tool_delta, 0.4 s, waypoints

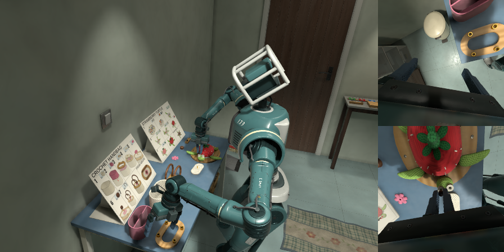R 84 922 1486, 0 100 1, 94 1 -35, 11. L -97 814 742, -29 95 -10, 76 30 58, 110. Base. Camera 1003, 1 45 90, 100 -2 0

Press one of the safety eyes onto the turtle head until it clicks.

R500500507500500500489
